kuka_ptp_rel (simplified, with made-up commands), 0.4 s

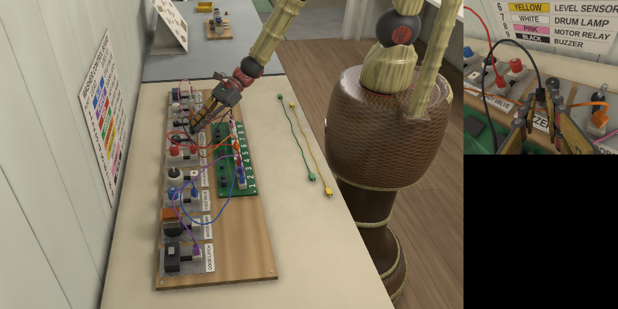R joints 0 -2 89 65 117 40 32, 648 160 70, 61 58 -54, 67 -74 -4, 16. Torso joints 286. Base. Camera 358 1230 807, 12 -78 -62, -99 -15 -1

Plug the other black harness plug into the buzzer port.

PTP_REL {A1 -0.13, A2 1.28, A3 0.59, A4 -1.18, A5 0.80, A6 0.22, A7 -0.90}
GRIP(0.0)
